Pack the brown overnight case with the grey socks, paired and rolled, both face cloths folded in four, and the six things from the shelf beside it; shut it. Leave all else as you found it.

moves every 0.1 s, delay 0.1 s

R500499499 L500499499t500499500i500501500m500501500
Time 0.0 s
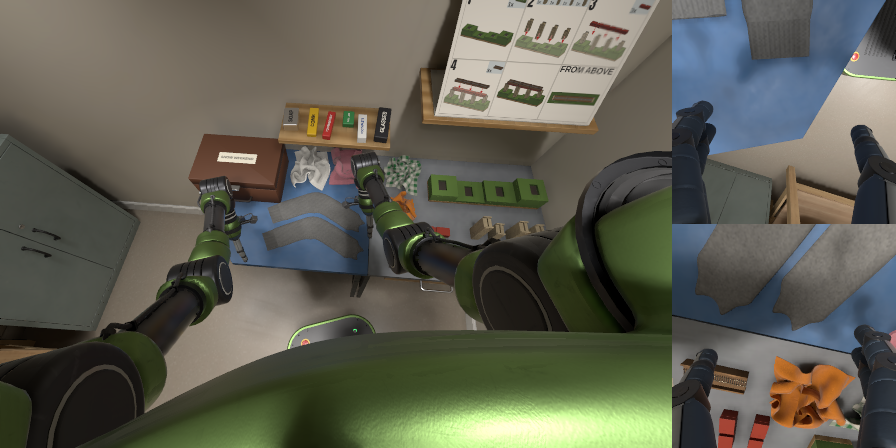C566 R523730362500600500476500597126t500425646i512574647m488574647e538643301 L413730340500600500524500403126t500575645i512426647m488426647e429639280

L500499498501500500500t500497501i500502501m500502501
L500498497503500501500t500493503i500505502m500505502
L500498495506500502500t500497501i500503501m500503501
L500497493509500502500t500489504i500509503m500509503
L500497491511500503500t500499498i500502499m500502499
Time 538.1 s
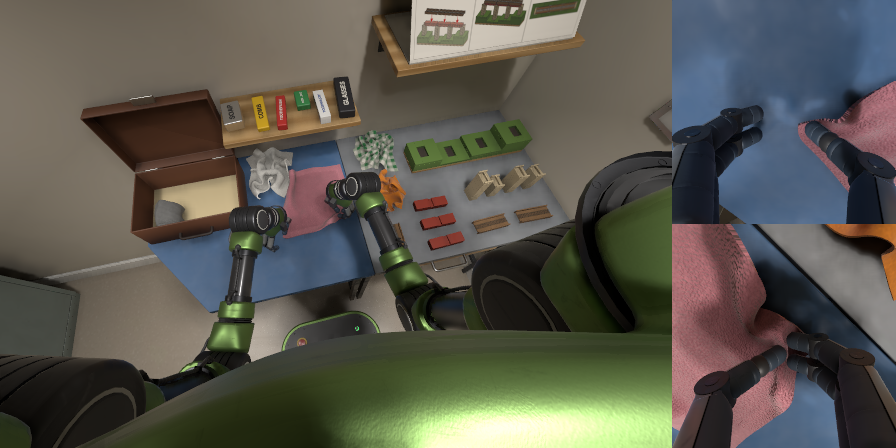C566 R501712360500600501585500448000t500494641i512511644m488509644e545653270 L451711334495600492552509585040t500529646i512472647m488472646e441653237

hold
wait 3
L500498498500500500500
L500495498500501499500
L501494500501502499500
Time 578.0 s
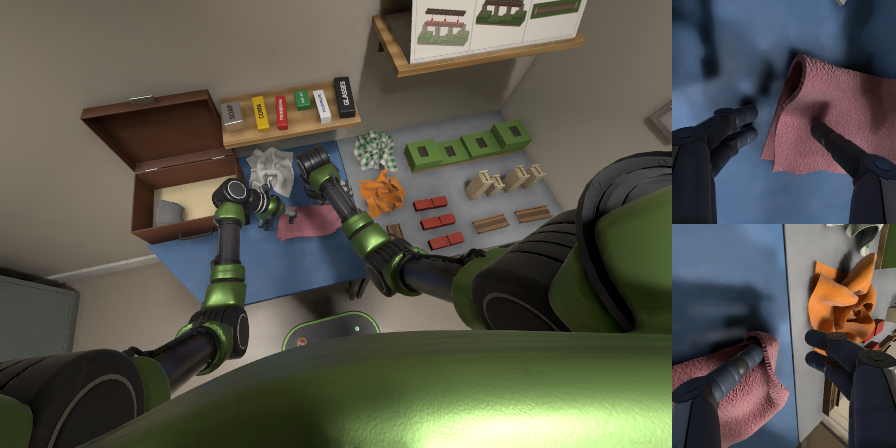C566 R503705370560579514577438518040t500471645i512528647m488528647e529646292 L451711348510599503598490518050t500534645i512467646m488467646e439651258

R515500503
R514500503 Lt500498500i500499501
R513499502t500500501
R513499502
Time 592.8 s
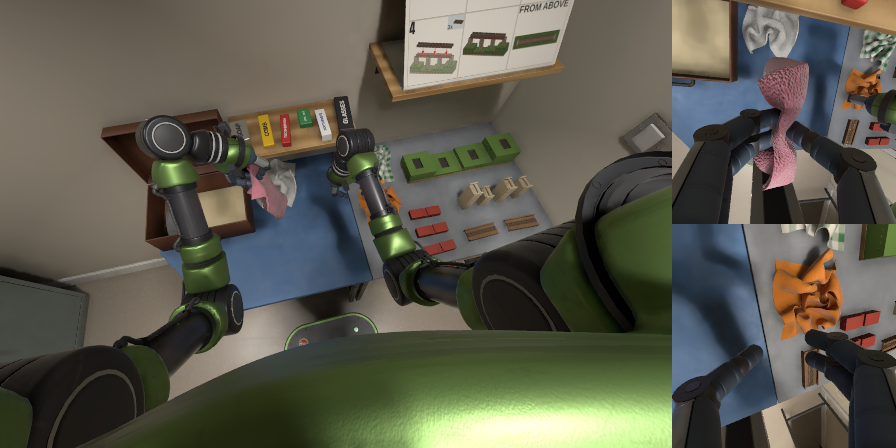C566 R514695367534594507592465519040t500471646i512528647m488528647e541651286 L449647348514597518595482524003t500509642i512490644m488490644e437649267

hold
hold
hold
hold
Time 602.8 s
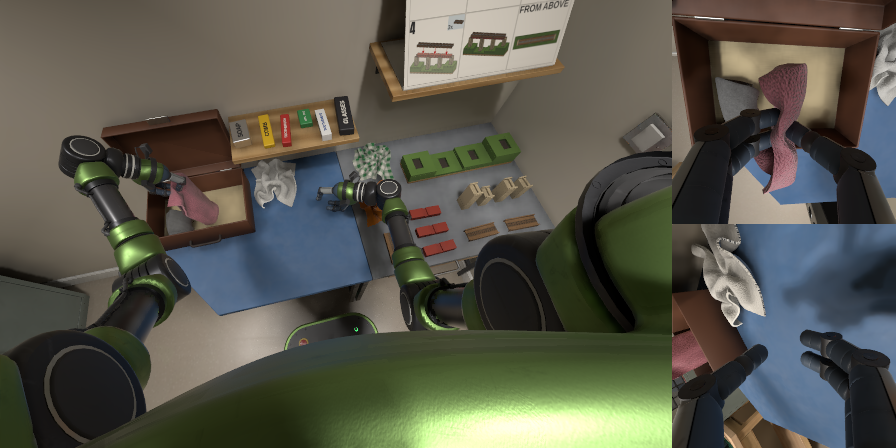C566 R490710366438576516574564481031t500476646i512524647m488523647e550654271 L379680359505598518598492517002t500509642i512490645m488490644e411637277

L512509503498501499500
L515509504498501499500
L517508504498501499500
L519508505497501499500
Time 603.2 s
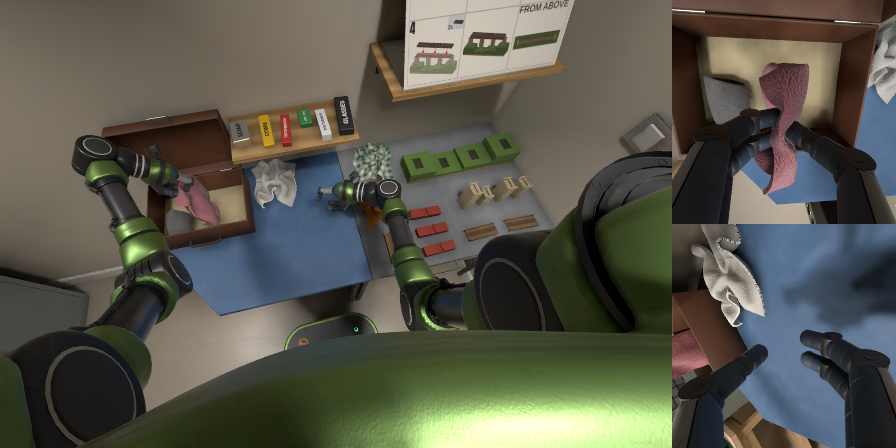C566 R490710366438576516574564481031t500476646i512524647m488523647e550654271 L383683361506599515598491516002t500509642i512490645m488490644e412637279

L519507505497501499500
L519507506498502499500
L519508505498502499500
L518508504498501499500
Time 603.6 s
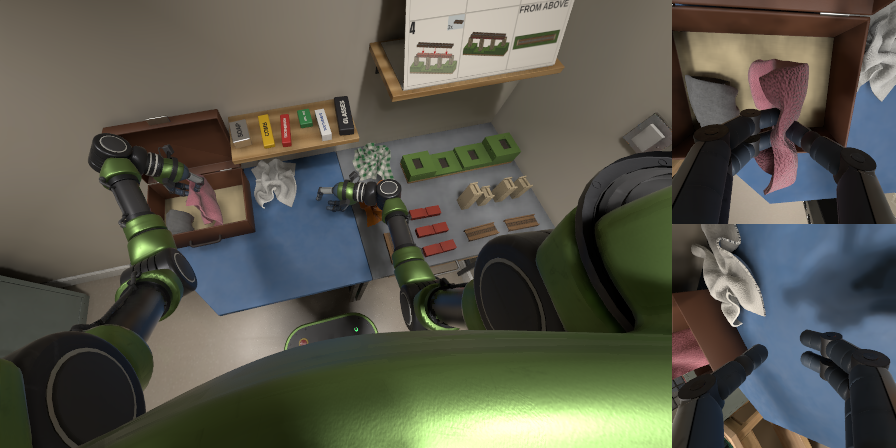C566 R490710366437576516574564481031t500476646i512524647m488523647e549654271 L389686363508599511598491515002t500509642i512490645m488490644e414637280

L517508504498501498500
L516509504498500498500
L516509505498500497500
L516509504
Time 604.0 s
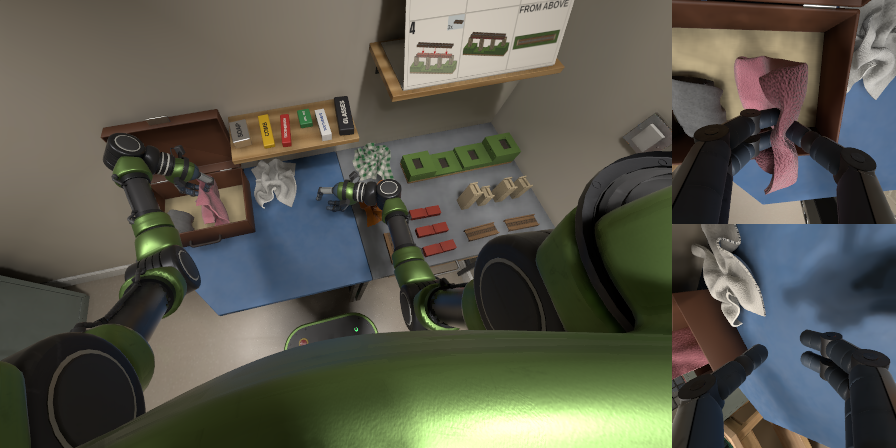C566 R490710366437576516574564481031t500476646i512524647m488523647e549654271 L395689365510599509598489515002t500509642i512490645m488490644e416637282

L515509504499501497500
L515509504499501497500
L515510504499501497500
L515510504499500497500
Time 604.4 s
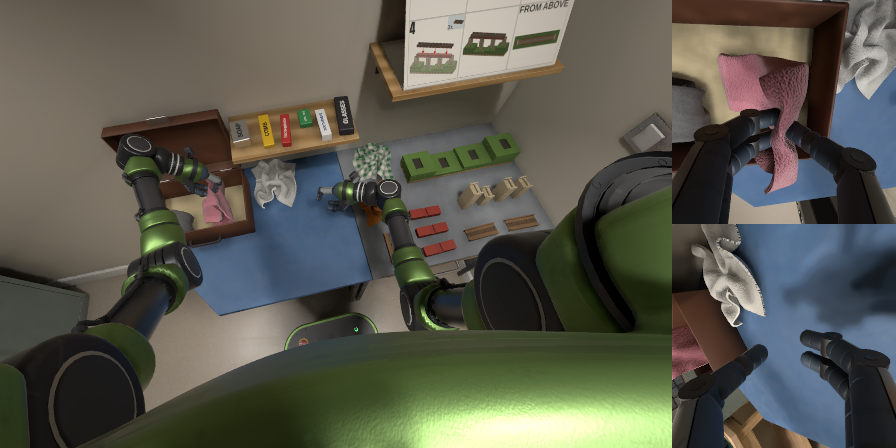C566 R490710366437576516574564481031t500476646i512524647m488523647e549654271 L400693367513599507598486514002t500509642i512490645m488490644e417636284

L515510504499500497500
L515509503499500497500
L516509503500500497500
L516510502501500496500
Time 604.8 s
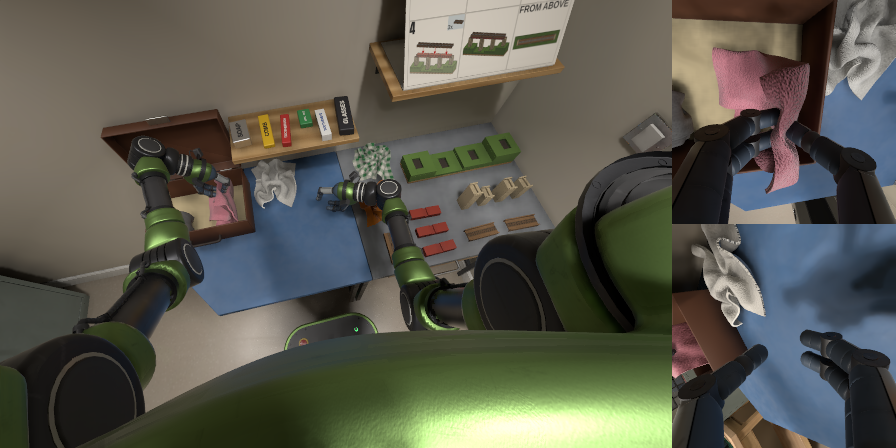C566 R490710366437576516574564481031t500476646i512524647m488523647e549654271 L405697368517598505597483515002t500509642i512490644m488490644e417635285

L515510502501500496500
L514510501501500496500
L513509502501500497500
L511508501500500497500
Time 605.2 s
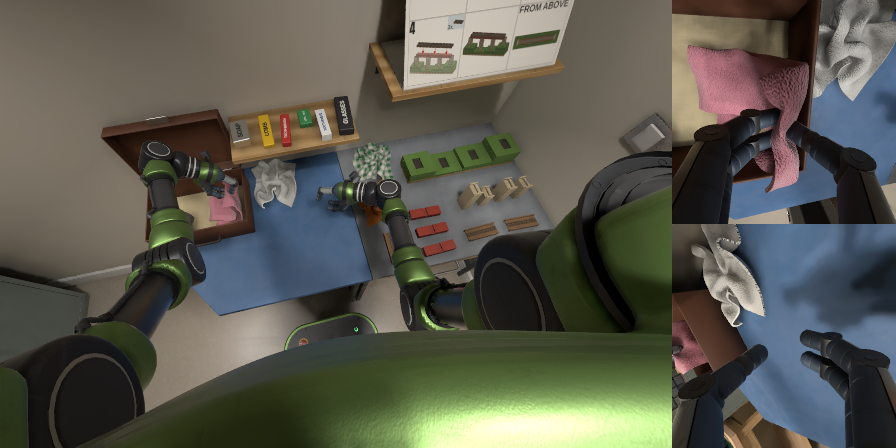C566 R490710366437576516574564481031t500476646i512524647m488523647e549654271 L410700369521598506597478514002t500509642i512490644m488490644e418635286

L508506501500500498500
L505503500
hold
hold
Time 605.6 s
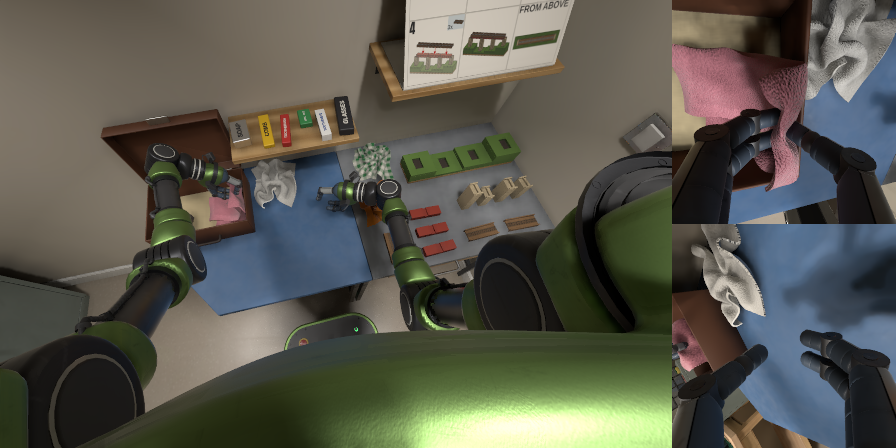C566 R490710366437576516574564481031t500476646i512524647m488523647e549654271 L413703370523597506596476515002t500509642i512490644m488490644e419634287

hold
R501499499 L498495498501500500500
R502499499500499500500 L495491497501500501500
R504499499 L491486496502499502500
R505499499500499499500 L488482495503499504500
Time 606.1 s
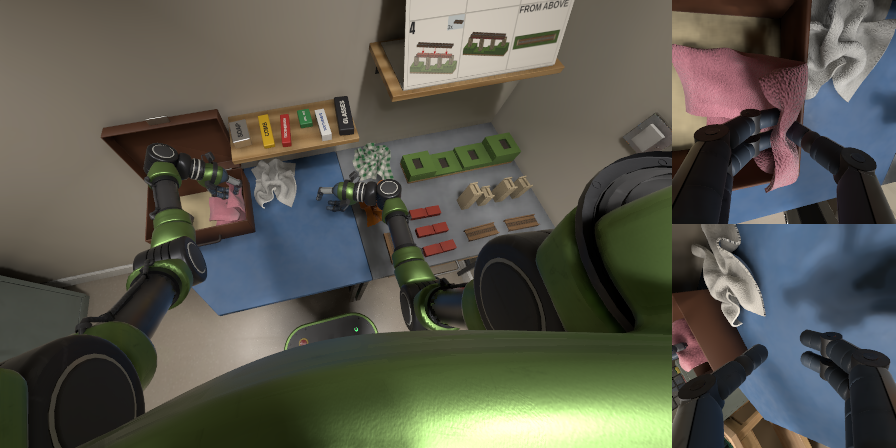C566 R490710366437576515574564481031t500476646i512524647m488523647e549654271 L412701370523597507596476514002t500509642i512490644m488490644e419635286

R506499498500499499500 L487479494503499504500
R506498498 L486477494503499505500
R506498498500499499500 L486476493503498505500
R506498499 L486474494504498505500
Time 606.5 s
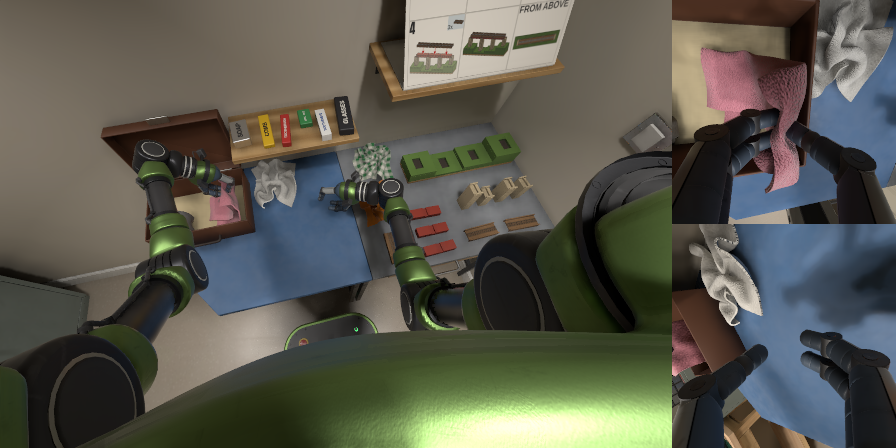C566 R492710366438577515575564482031t500476646i512524647m488523647e550654271 L408695368518598511597481515002t500509642i512490644m488490644e419638282

R506498499500498499500 L488474494504498504500
R507498499 L489474494504498504500
R507498499 L490474493504498503500
R506499499500499499500t500499500i500501500m500501500 L490473493505498502500
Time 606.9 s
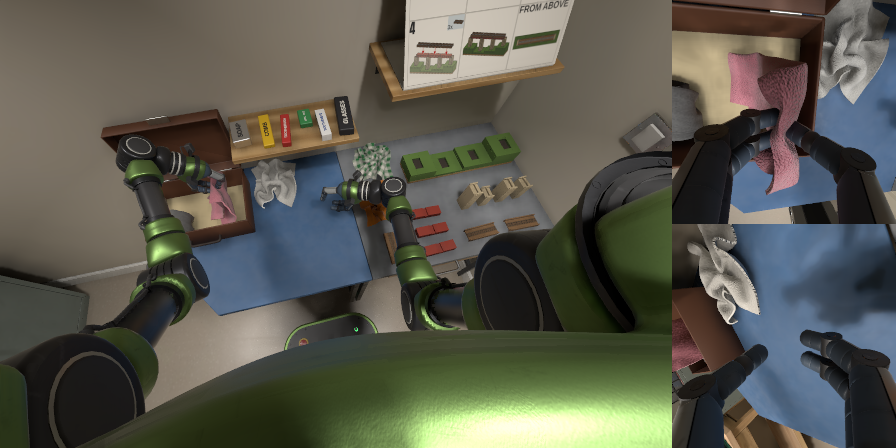C566 R494709366439578514576563483031t500476646i512524647m488523647e550654272 L403687367512598515598485516002t500509642i512490645m488490644e420640279

R506499498 L490472493505497501500
R506499498500498499500 L490472493505497501500
R507498499 L491472492505497501500
R507498499 L492472492506497501500
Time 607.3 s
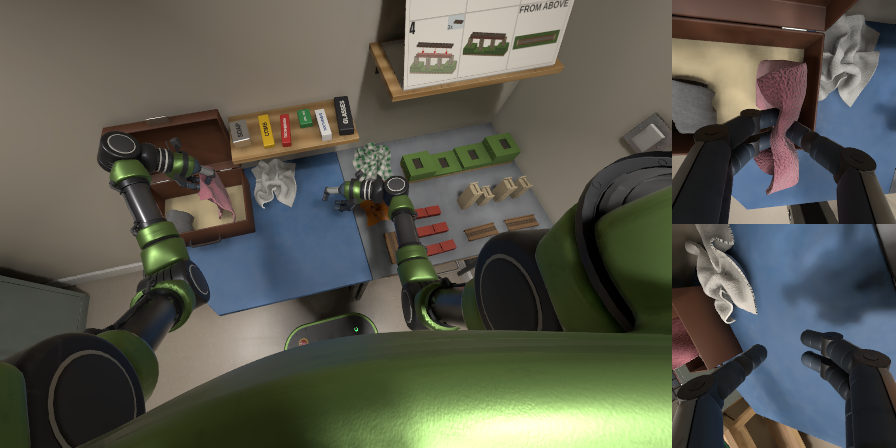C566 R496709365439578513577562484032t500475646i512524647m488524647e550654272 L399677365510597521597486519002t500509642i512490645m488490644e419642276

R507498499500499499500 L493472492506497500500
R506499498 L494471493506497500500
R506499498500499499500 L495472492505497500500
R506499499 L498472492505497500500
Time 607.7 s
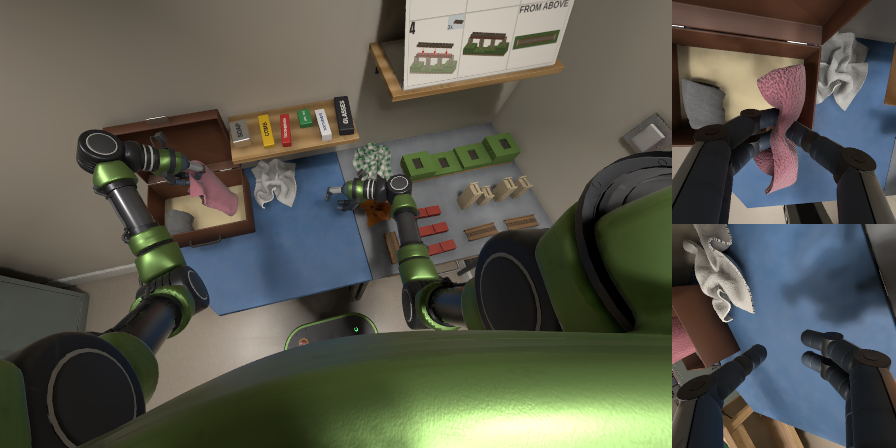C566 R498709365440579512577562485033t500475646i512524647m488524647e550654272 L397668362508596528597485521002t500509642i512490645m488490644e419643273

R507498499500498499500 L500472492505497500500
R507498499 L502471492505497500500
R507498499 L504468492505497499500
R506498499500499499500t500499500m500501500 L506467491505498499500
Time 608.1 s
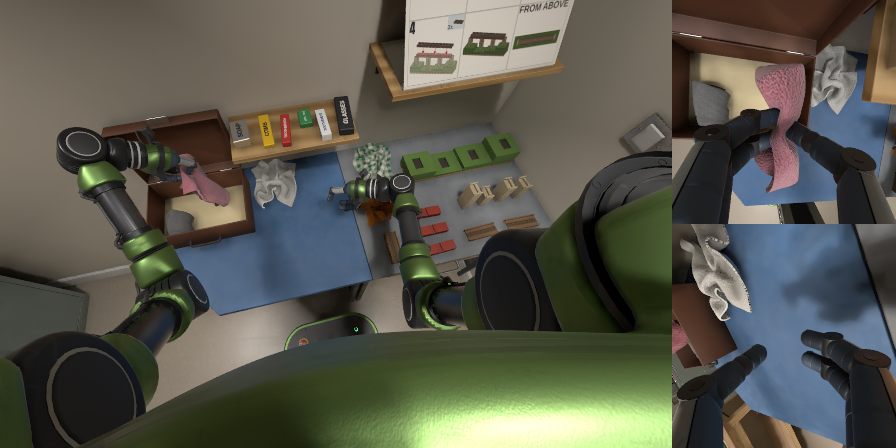C566 R501708365440579511578561486033t500475646i512524647m488524647e551654273 L396658360507594534596484524002t500509642i512490645m488490644e419644271

R506498499 L508467490505498499500
R506498498500498499500 L510468490505498499500
R506499498 L512472489505498499500
R507499499i500501500 L513477489504498498500
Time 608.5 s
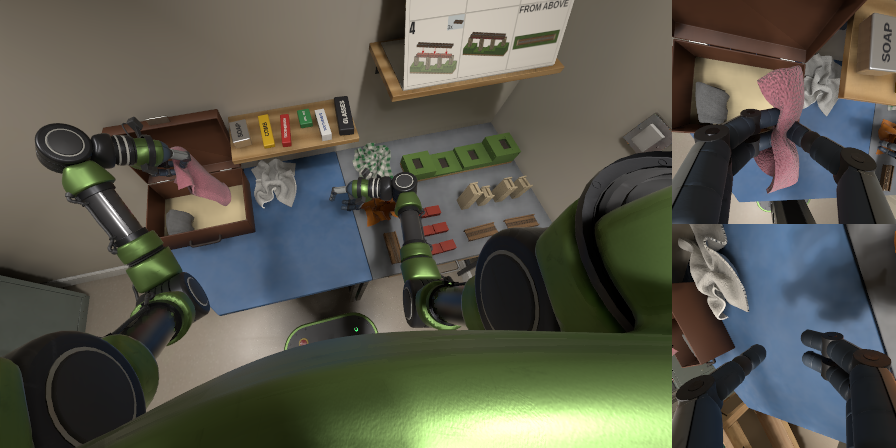C566 R502708365441580510579560487034t500474646i512524647m488525647e551654273 L398647358507591540595482526002t500509642i512490645m488490644e419644270

R507499499500499499500 L514485489503498498500
R507498499 L514491490
R506498498500499499500 L516496490500500499500
R506498498 L518499490
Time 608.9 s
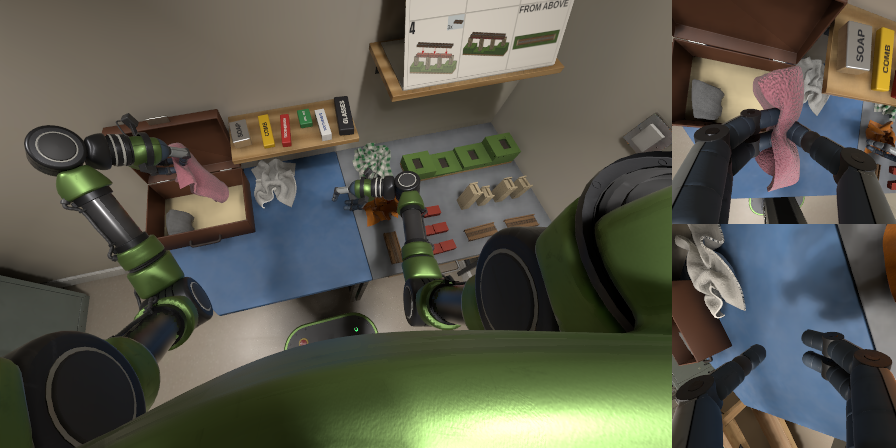C566 R505708365441580509580559488034t500474646i512525647m488525647e551654273 L403641354507590544594479527002t500509642i512490645m488490644e421646267

R506498498499499499500 L521499490498501500500
R506498499t500499500m500501500 L524500490497501499500
R506498499500498499500 L527500491497501499500
R507499499 L529500491497500499500
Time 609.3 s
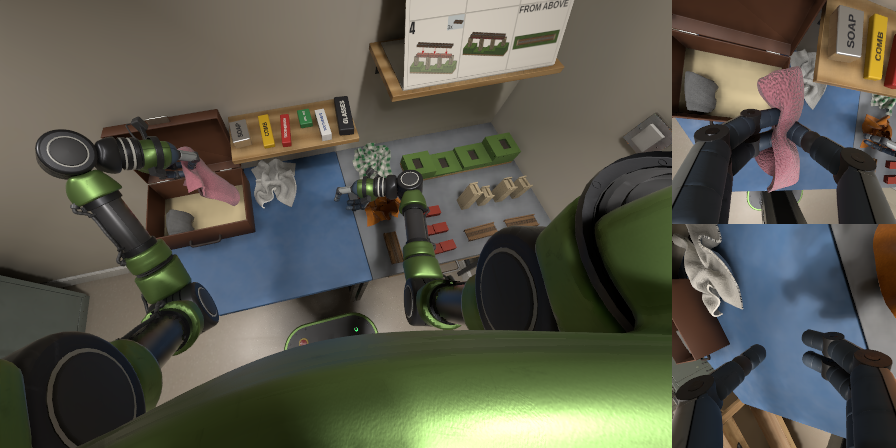C566 R507707365442581508580559489035t500474646i512525647m488525647e551654274 L409641351508590542594480527002t500509642i512490645m488490644e424647265

R507499499 L530499491497501500500
R507498498500499500500 L531500490497501499500
R506498498 L532500491497501499500
R506498498500499499500i500501500 L532500491
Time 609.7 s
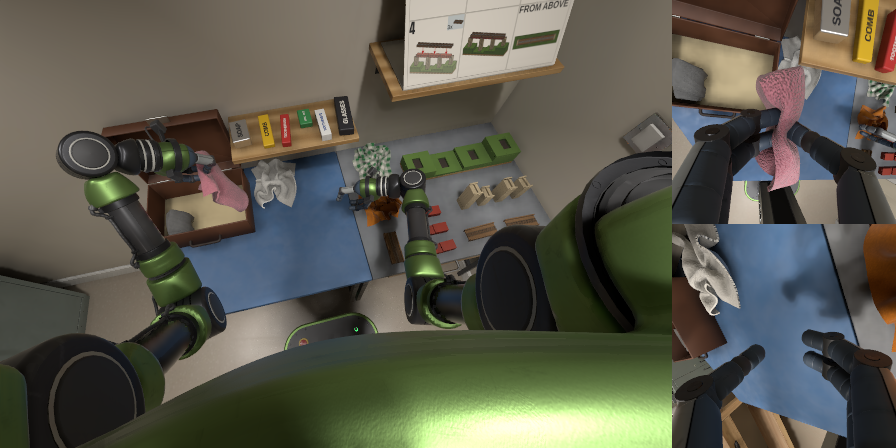C566 R509707365442581507581558490036t500473646i512525647m488526647e551654274 L419641348509592538594480527002t500509642i512490645m488490644e428649263

R506498499500499499500 L533500491497500499500
R506498499 L532500491497501499500
R506498499500499500500 L532500492497501499500
R506498498500499499500 L531501492497501499500
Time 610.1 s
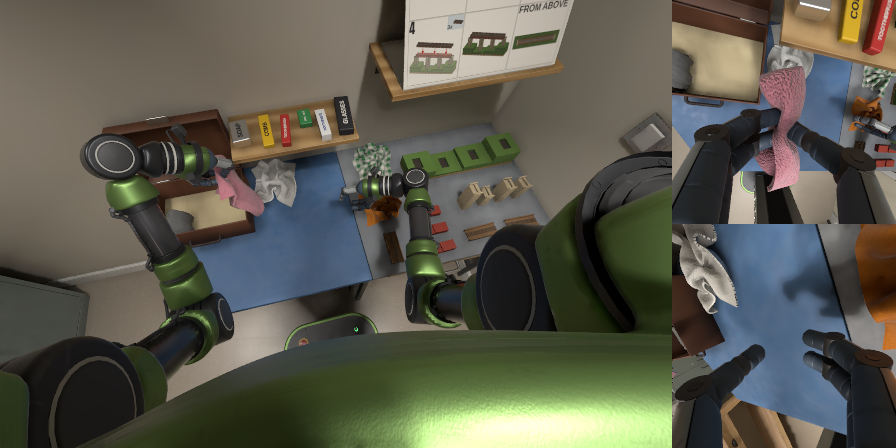C566 R511707364443582507581557491036t500473646i512526647m488526647e552654274 L430642346510593535594480527002t500509642i512490645m488490644e432650261

R506498498500498499500 L530501492497501500500
R506498498m500501500 L529501493497501500500
R506498498 L528502493497501500500
R506499498500499499500 L528503493497502500500
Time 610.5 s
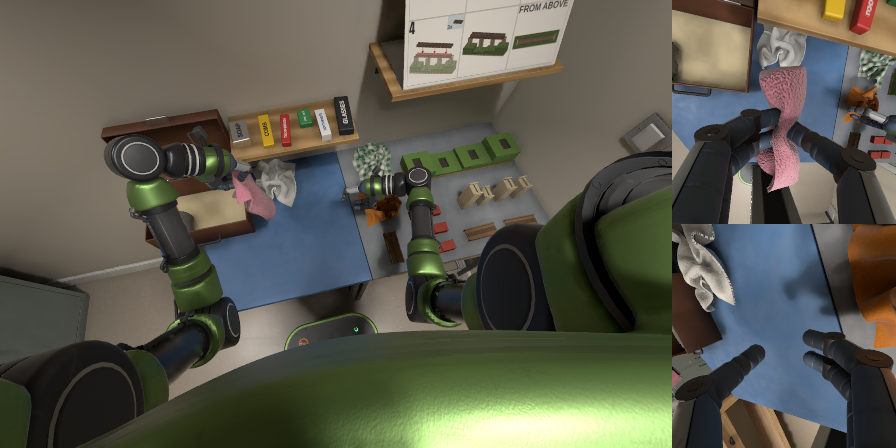C566 R513706364443582506582557493036t500473646i512526647m488526647e552654275 L441642344510594532595481526002t500509642i512490645m488490644e436651260

R506499499 L528504492497502500500
R506498499500499499500 L528505492497502500500
R506498498 L528507492497502500500
R506498498500499500500t500499500i500501500 L528508492497502500500
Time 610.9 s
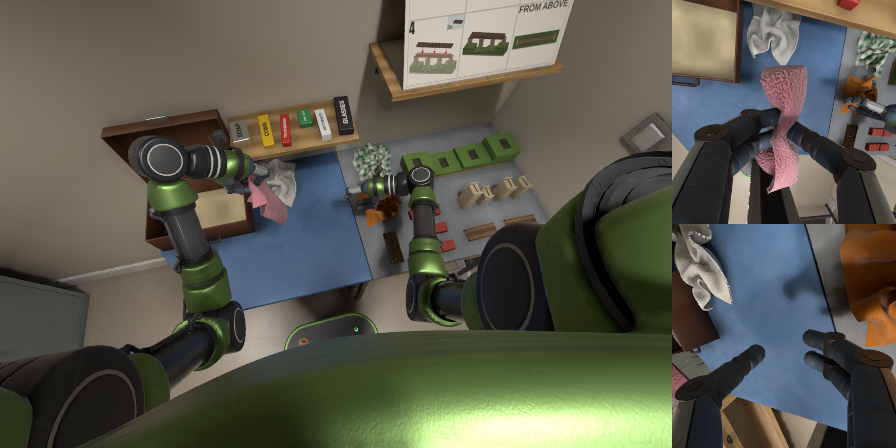C566 R515706364444583505582556493036t500473646i512526647m488527647e552654275 L450644341510596528595482525002t500509642i512490645m488490644e439652258

R506498498500499500500 L528510492497502500500
R506498498500499499500 L527510493497502500500
R506498498500499499500 L527511494497503499500
R506498498500499499500 L527512494496503499500
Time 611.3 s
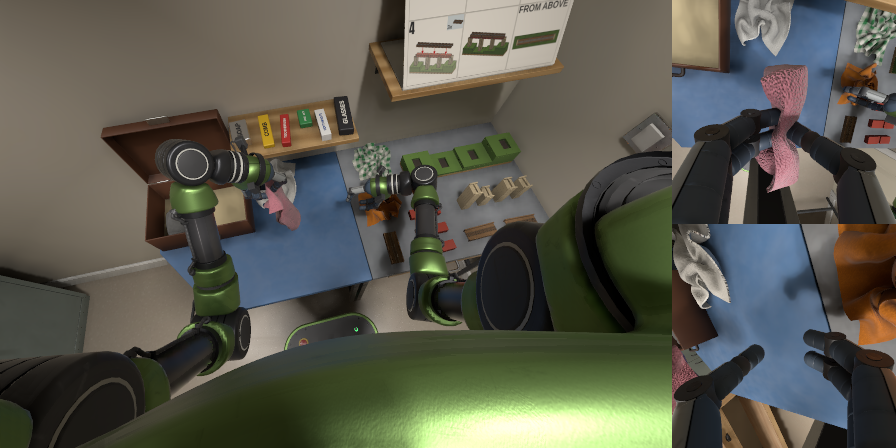C566 R517705364444583504583556494038t500472646i512527647m488527647e552654275 L460647339511597524596484524002t500509642i512490645m488490644e442652256

R505498499 L526513494496502500500
R505498498500498499500m500501500 L526513494497502500500
R505498498 L525514495497502500500
R506498498 L525515496497502500500
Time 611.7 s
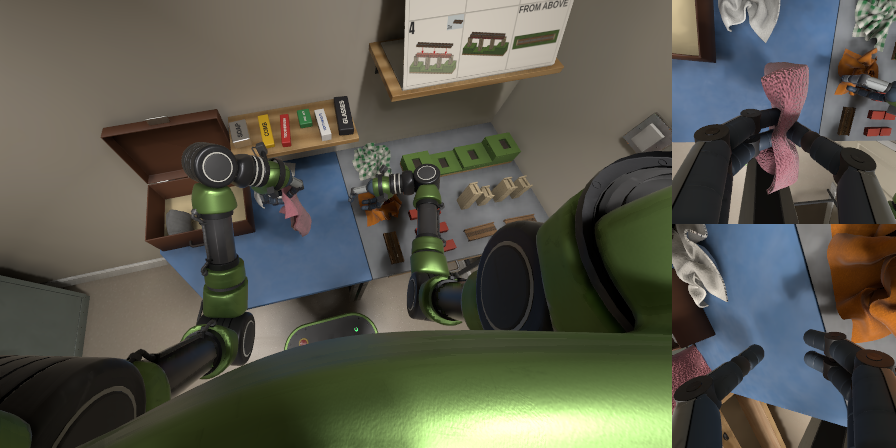C566 R519705363445583504583555495038t500472646i512527647m488527647e553654276 L469652338511597519596485522002t500509642i512490645m488490644e444653255

R506498498 L524515497497502500500
R506498498500499499500 L523515498497502500500
R506498498 L521515499497502500500
R506498498t500499500i500501500 L520515500497502500500
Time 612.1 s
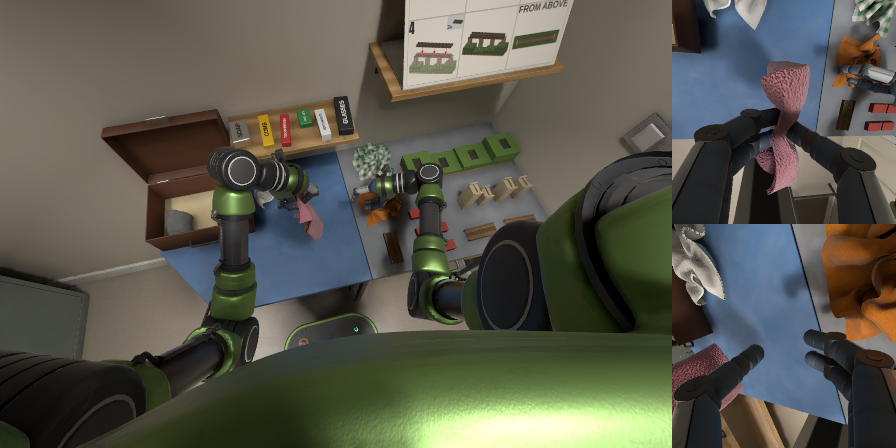C566 R521705363446584503584555496038t500472646i512527647m488527647e553654276 L478657337511598515597486520002t500509642i512490645m488490644e446653254

R505498498500499500500 L519517500497502501500
R505498498 L519518501497502501500
R505498498500498499500 L518520501496502501500
R506498498 L518522501496502501500
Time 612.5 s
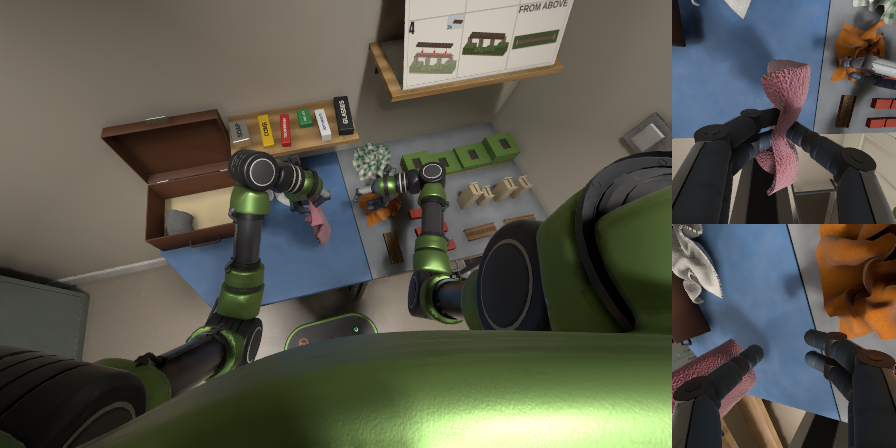C565 R523705358446584503584554496039t500471646i512528647m488527647e553654271 L485664333511599511598488518002t500509642i512490645m488490644e447653250

R505498499 L516523501497501502500
R505498499 L514522500498501502500
R504498498500499500500 L511518500498501501500
R503498498 L508513500
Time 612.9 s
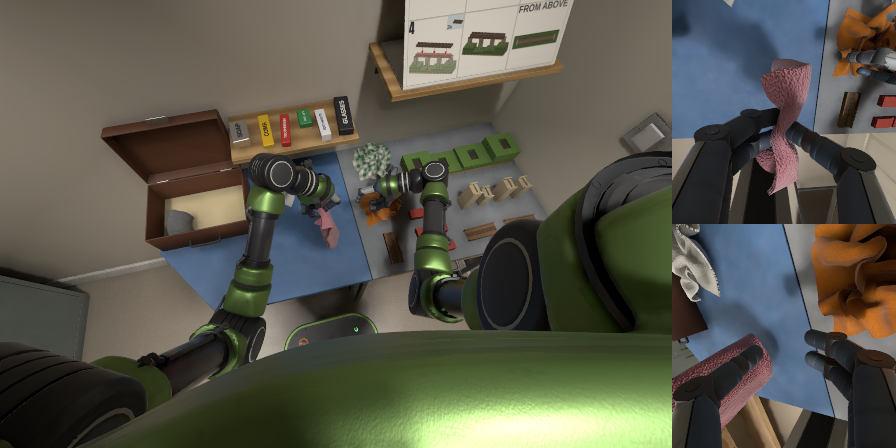C565 R525705357447585502585553497039t500471646i512528647m488527647e553654272 L490672333509599507598490516002t500509642i512490645m488490645e448653250

L504508500
hold
L500501499500500500500
hold
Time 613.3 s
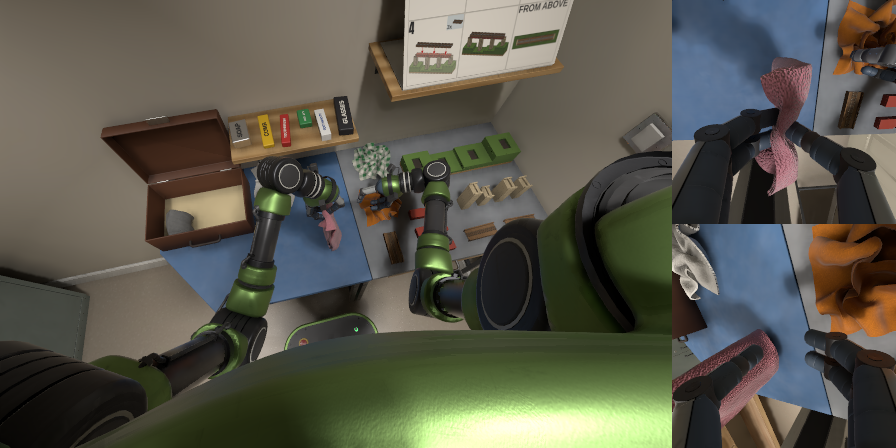C565 R526704357447585501584553498039t500471646i512528647m488527647e553654272 L492675334508600505598491516002t500509642i512490645m488490645e448653250

hold
hold
hold
L499499499
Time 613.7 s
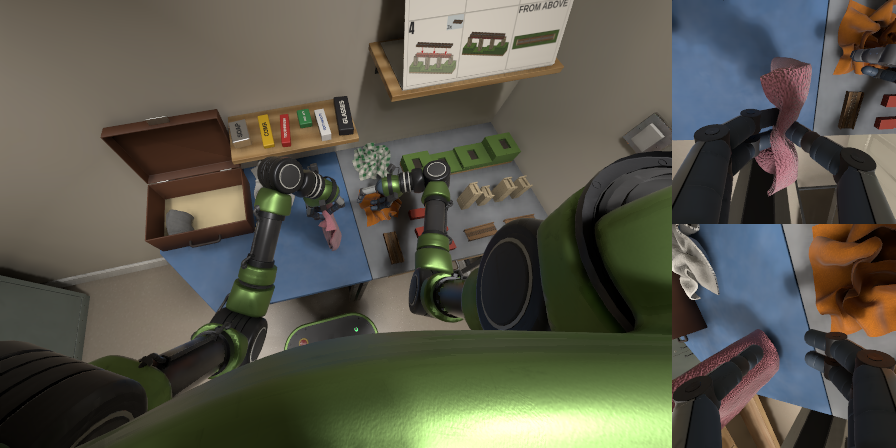C565 R526704357447585501585553498039t500471646i512528647m488527647e553654272 L493675334508600505598491516002t500509642i512490645m488490645e449653251

R499499499 L498499499
hold
hold
hold
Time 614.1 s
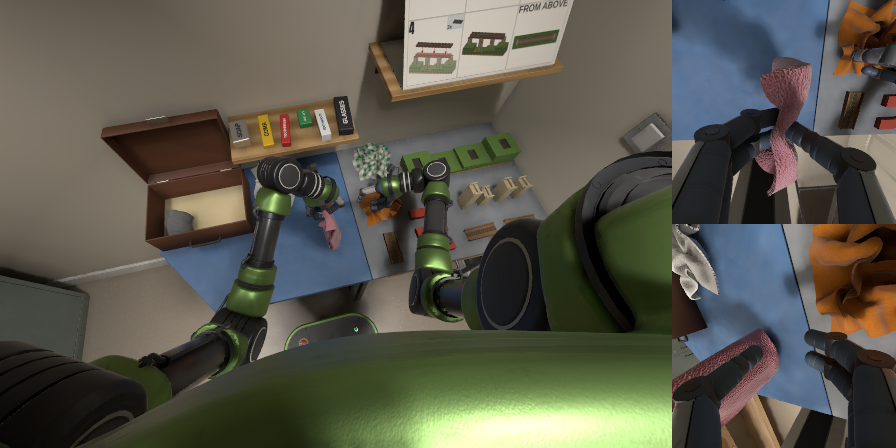C565 R526704357447585501585553498039t500471646i512528647m488527647e553654272 L492675334508600505598491516002t500509642i512490645m488490645e449653251

hold
hold
hold
hold
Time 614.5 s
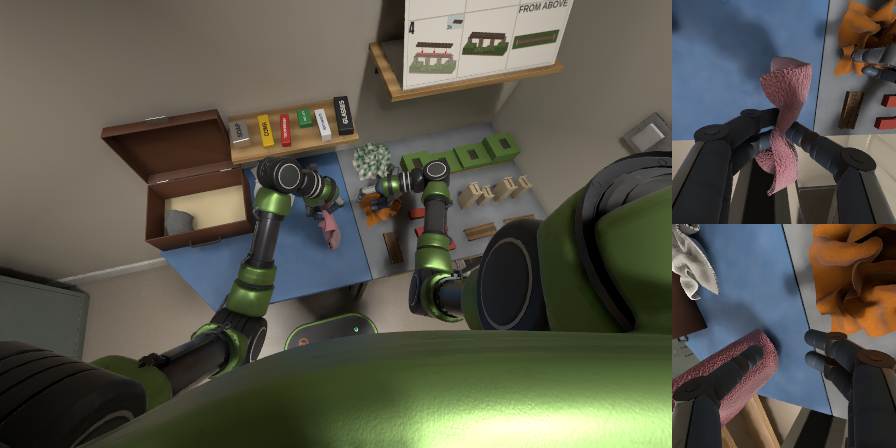C565 R526704357447585501585553498039t500471646i512528647m488527647e553654272 L492675334508600505598491516002t500509642i512490645m488490645e449653251

hold
hold
L499503498499500500500
L498506498
L496511498498501500500
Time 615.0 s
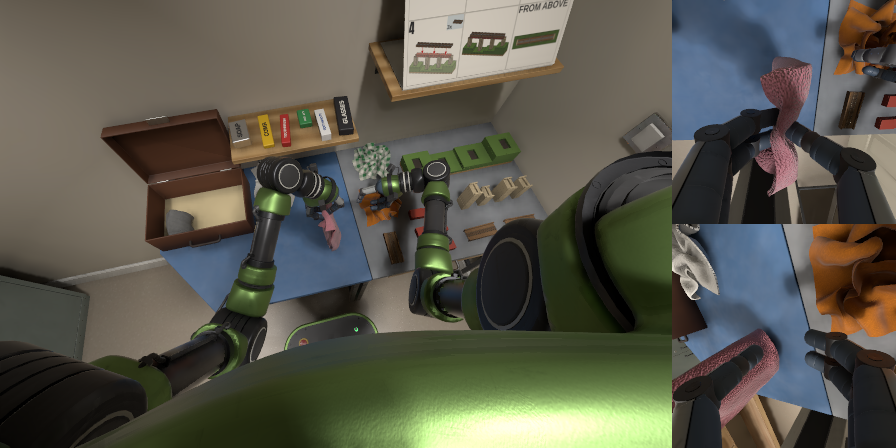C565 R526704357447585501585553498039t500471646i512528647m488527647e553654272 L492676333508600504598491516002t500509642i512490645m488490645e449653251

L494515498498501500500
L492517498498501500500
L490516497498501499500
L487515496
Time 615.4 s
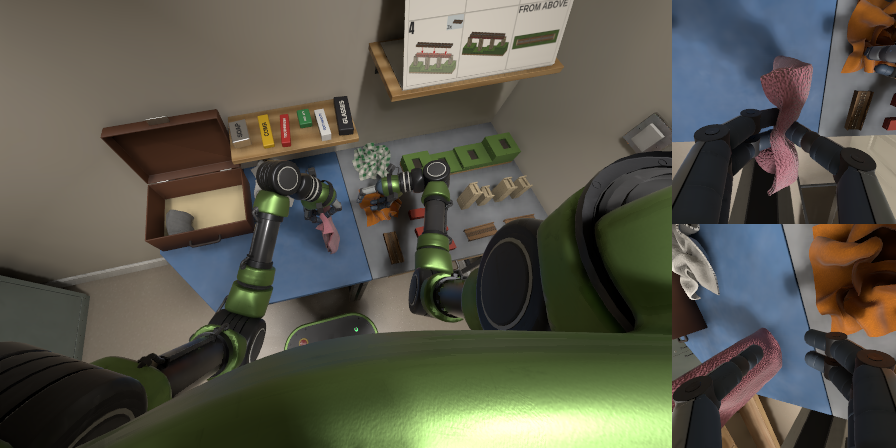C565 R526704357447585501585553498039t500471646i512528647m488527647e553654272 L490681333508600502598492515002t500509642i512490645m488490645e448653250

L485513495500500498500
L483512495
L481511494501500498500
L479511494500500498500
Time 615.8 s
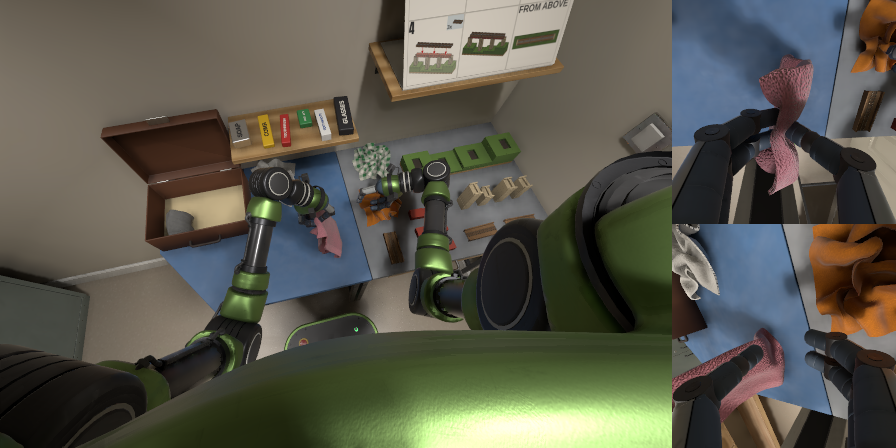C565 R526704357447585501585553498039t500471646i512528647m488527647e553654272 L485686332510599501598490515002t500509642i512490645m488490645e446654247

L479511494500500498500
L479511494
L480511494500500499500
L481511494500500499500
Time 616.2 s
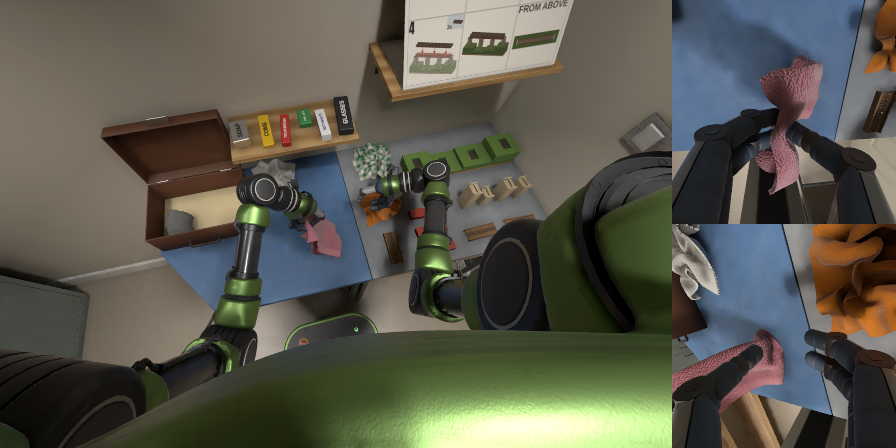C565 R526704357447585501585553498039t500471646i512528647m488527647e553654272 L478690330512599501598488515002t500509642i512490645m488490645e444655243

L482512495501500498500
L483514495
L483514495
L483514495500500499500
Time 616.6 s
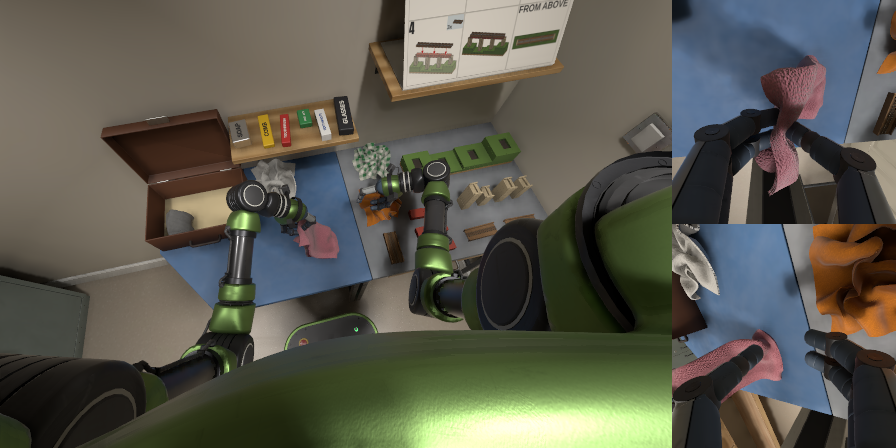C565 R526704357447585501585553498039t500471646i512528647m488527647e553654272 L472694329514599502598486515002t500509642i512490645m488490644e443655240

L483514495
L483514494500500499500
L484514495
L484515495500500499500
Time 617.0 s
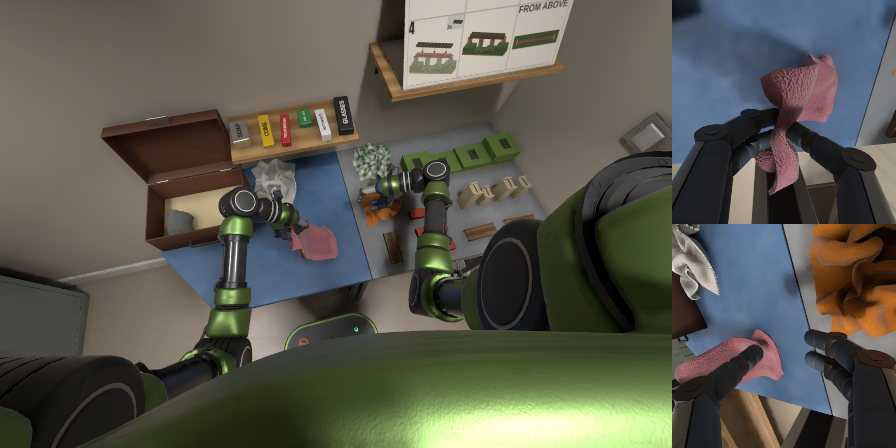C566 R526704362447585501585553499039t500471646i512528647m488527647e554653277 L467699332515599502598485516002t500509642i512490645m488490644e443655242

L484515495
L484516495500500499500
L485515495
L485516495
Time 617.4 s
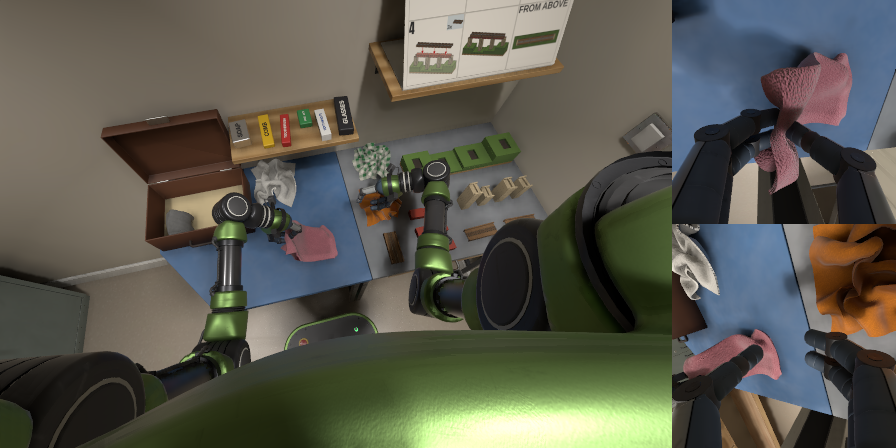C566 R526704362447585501585553499039t500471646i512528647m488527647e554653278 L461704331516599502597484516002t500509642i512490645m488490644e443655241

L486516495
L486516495
L486517496
L486517496
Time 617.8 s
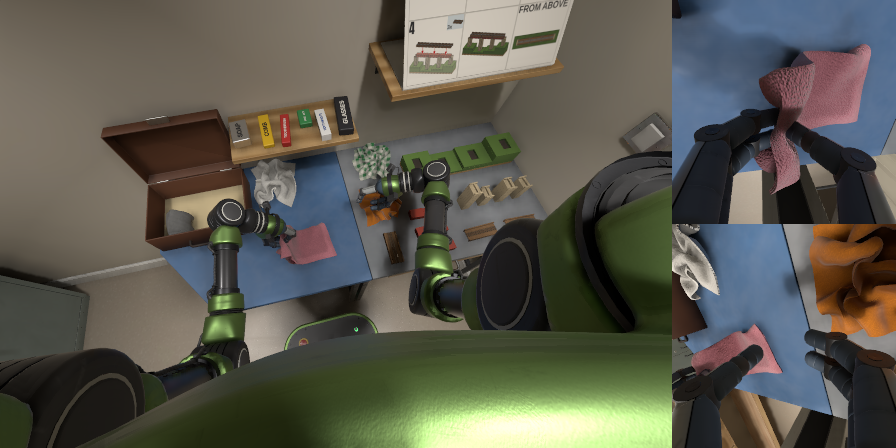C566 R526704362447585501585553499039t500471646i512528647m488527647e554653278 L457710330517599502597483516002t500509642i512490645m488490644e442655240

L486517496
L487517496
L488518496
L490518496
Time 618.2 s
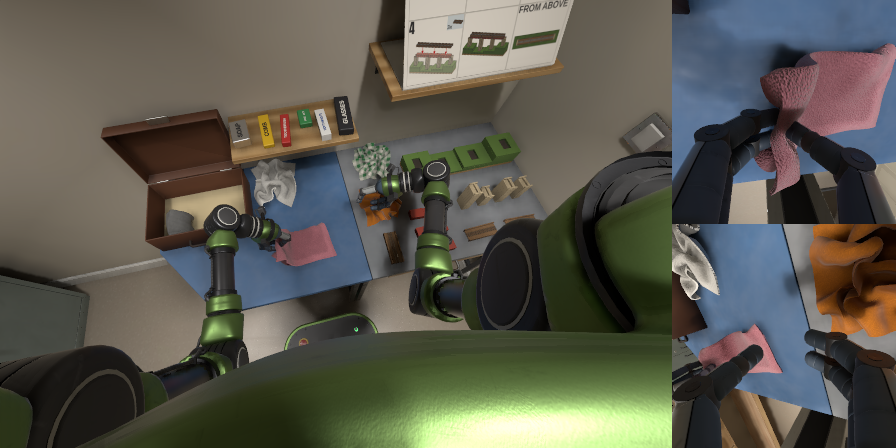C566 R526704362447585501585553499039t500471646i512528647m488527647e554653278 L452716328517599502597483516002t500509642i512490645m488490644e442655240

L490518497500500501500
L491519497500500503500
L492520497500500504500
L493519497500501504500
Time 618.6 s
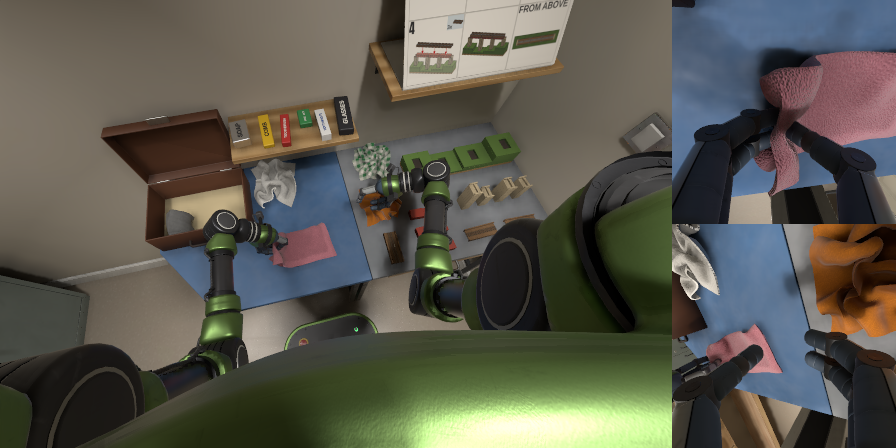C566 R526704362447585501585553499039t500471646i512528647m488527647e554653278 L448723328515599502598485516002t500509642i512490645m488490644e442655241

L494518497500500503500
L495515498500500503500
L497511498
L498507499
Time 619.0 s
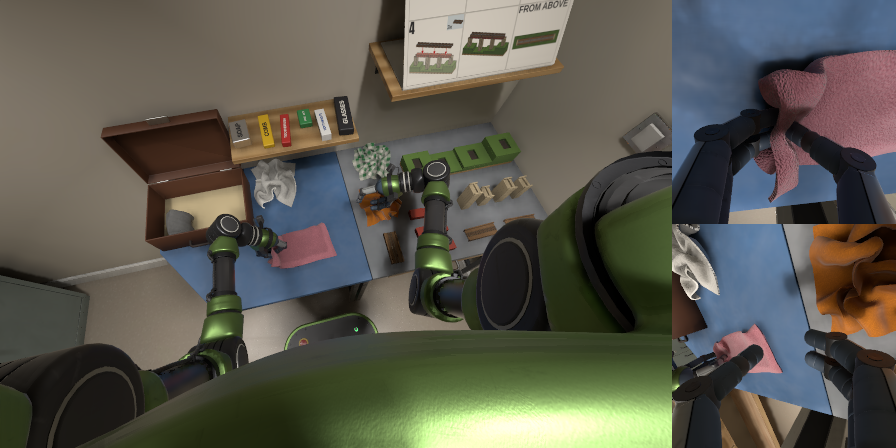C566 R526704362447585501585553499039t500471646i512528647m488527647e554653278 L446729327511599502598489516002t500509642i512490645m488490645e442655241

hold
hold
hold
R496499496500499498500
R491500493500499497500
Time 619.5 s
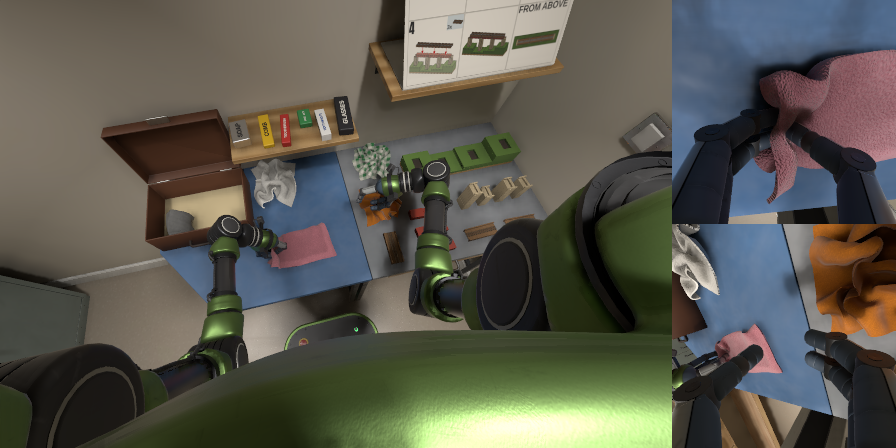C566 R526704362447585501585553499039t500471646i512528647m488527647e554653278 L446730327510599502598490516002t500509642i512490645m488490645e442655242

R485501489501498496500
R481503486501497495500t500499500i500501500m500501500
R478504483501496494500
R476506482500496493500
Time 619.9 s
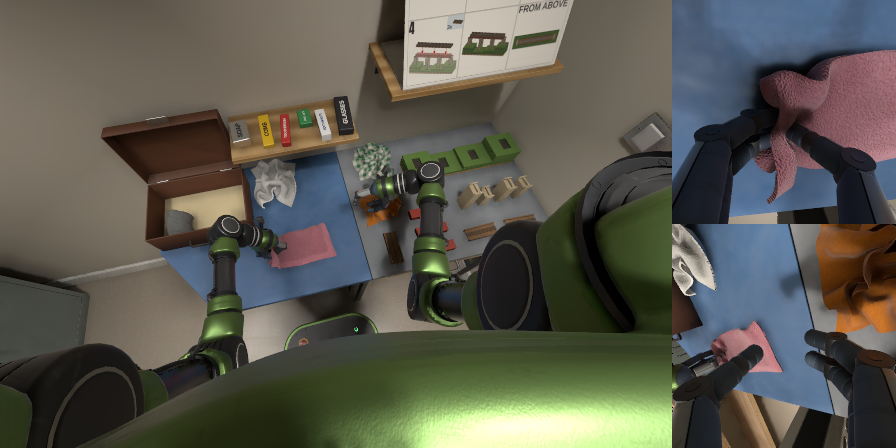C566 R522704360450587500587550501040t500471646i512528647m488528647e552654274 L446730327510599502598490516002t500509642i512490645m488490645e442655242

R476507481500496493500
R476507481500496493500
R477508481501496493500
R477509481501496493500t500499500i500501500m500501500
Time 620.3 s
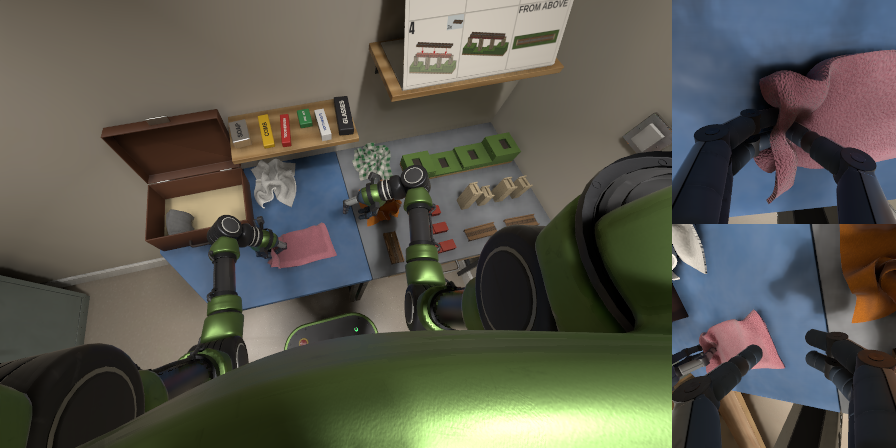C566 R514707354458591498591542505041t500470646i512529647m488528647e551655269 L446730327510599502598490516002t500509642i512490645m488490645e442655242

R478510482501496493500
R478510481500496493500
R479510481500496493500m500501500
R479510481501496492500
